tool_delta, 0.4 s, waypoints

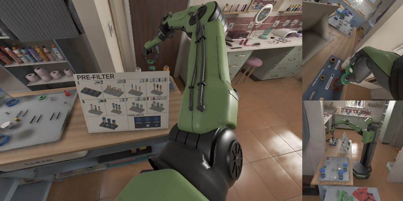R -4 315 629, -2 100 -1, -100 -2 0, 32, tips 15 23 124, 24 70 125, 6 70 125, -10 43 56. Base. Head -49 48. Camera 514, 0 75 66, 100 0 0

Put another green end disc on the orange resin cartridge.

R480419509500500505486t501509498i499496499m500495499r500500500 B500500500 E500500
